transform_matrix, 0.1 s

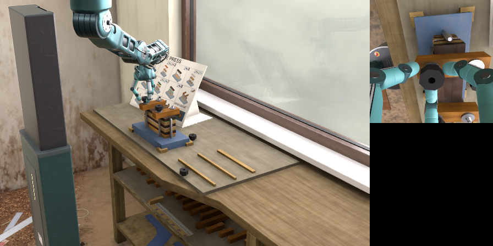R 454 395 199, 0 1 -100, 83 -56 0, 37, tips 0 -29 152, 24 14 152, -21 12 152. Base. Camera -487 -1534 926, 48 80 -37, 86 -51 0
matrix: 0.559 0.829 0.002 0.454 0.829 -0.559 0.005 0.395 0.005 -0.001 -1.000 0.199; gripper: 0.037; thumb: 0.000 -0.029 0.152; index: 0.024 0.014 0.152; middle: -0.021 0.012 0.152
base: 0.000 0.000 0.000

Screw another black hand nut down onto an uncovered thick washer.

matrix: 0.609 0.794 -0.003 0.455 0.794 -0.609 -0.003 0.395 -0.004 0.000 -1.000 0.198; gripper: 0.017; thumb: 0.000 -0.019 0.149; index: 0.011 0.007 0.147; middle: -0.009 0.005 0.147
